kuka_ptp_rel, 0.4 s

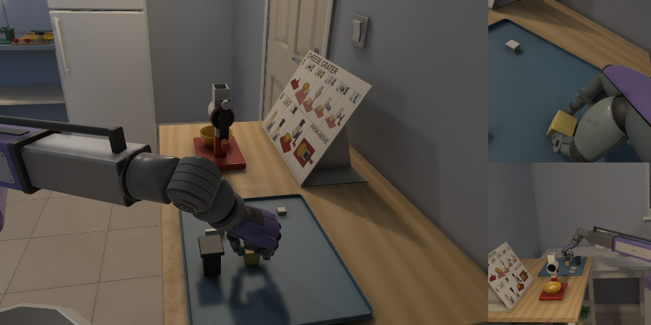R joints 50 96 191 33 -74 -34, 599 -477 33, 6 26 -96, 97 -25 -1, 8, tips 15 26 122, 15 64 122, 6 33 79, -8 30 72, -17 30 63. Torso joints 499. Base. Camera 324 -971 509, 40 79 -46, 90 -44 3

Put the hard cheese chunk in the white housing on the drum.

PTP_REL {A1 -0.14, A2 0.63, A3 -2.4, A4 -0.69, A5 0.30, A6 1.80}
GRIP(0.0)
SET_middle({middle_x 0.1, middle_y -1.4, middle_z -4.9})
SET_ring({ring_x 0.3, ring_y -1.3, ring_z -4.6})
SET_little({little_x 0.5, little_y 0.2, little_z -3.2})
